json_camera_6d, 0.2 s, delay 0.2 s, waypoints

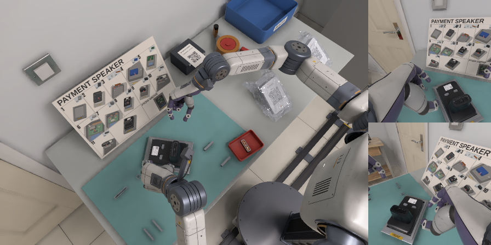R -19 -19 916, -9 86 51, -99 -13 6, 18, tips 15 24 124, 15 70 126, 6 43 74, -10 40 66, -21 39 59. L -78 133 814, 7 -8 99, 98 16 -6, 30, tips 15 -16 124, 15 -78 126, 6 -43 74, -10 -40 66, -21 -39 59. Base. Camera 1841, 0 -42 -91
{"right": {"position": [-0.019, -0.019, 0.916], "rotation": [-0.118, 0.495, -0.861, -0.989, -0.135, 0.058], "gripper": 0.018, "thumb": [0.015, 0.024, 0.124], "index": [0.015, 0.070, 0.126], "middle": [0.006, 0.043, 0.074], "ring": [-0.010, 0.040, 0.066], "little": [-0.021, 0.039, 0.059]}, "left": {"position": [-0.078, 0.133, 0.814], "rotation": [0.159, -0.983, -0.091, 0.985, 0.165, -0.056], "gripper": 0.030, "thumb": [0.015, -0.016, 0.124], "index": [0.015, -0.078, 0.126], "middle": [0.006, -0.043, 0.074], "ring": [-0.010, -0.040, 0.066], "little": [-0.021, -0.039, 0.059]}, "base": [0.000, 0.000, 0.000]}

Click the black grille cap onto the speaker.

{"done": true}
